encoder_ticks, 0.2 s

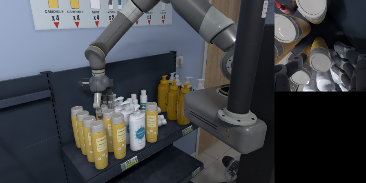R joints -24 43 22 95 -37 53 72, 513 375 204, 2 -1 -100, 87 -49 2, 68, tips 0 -46 176, 30 44 178, 0 45 179, -30 44 178. Torso joints 892. Base. Camera -368 568 601, 86 -38 -33, -41 -91 -3
1774,2540,2297,3130,1630,2652,2868,68,0,-46,176,30,44,178,0,45,179,-30,44,178,892,0,0,2048

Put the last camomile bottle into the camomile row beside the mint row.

1781,2526,2304,3130,1630,2668,2841,68,0,-47,176,30,45,178,0,44,178,-30,45,178,892,0,0,2048
